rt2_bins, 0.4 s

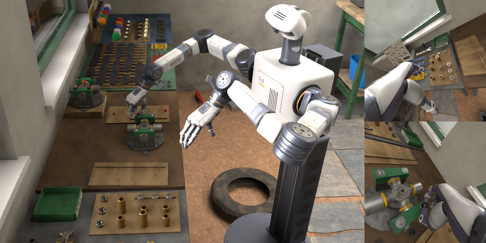R 502 -476 99, 1 0 -100, 98 17 1, 4, tips 18 33 106, 22 60 108, 7 44 68, -10 40 61, -21 40 55. L 475 73 300, 0 0 -100, -100 0 0, 96, tips 15 12 123, 21 -106 124, 4 -106 125, -13 -107 122, -28 -104 102. Base. Camera 1047 1094 1085, -38 -76 -52, -90 44 1

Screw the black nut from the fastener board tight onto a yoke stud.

0 127 128 128 129 128 49 255 129 130 127 129 126 126 128 128 126 128 129 126 128 129 127 128 128 128 128 128 128 0 128 128 128 128 128 128 128 128 128 128 128 128 128 128 128 128 128 128
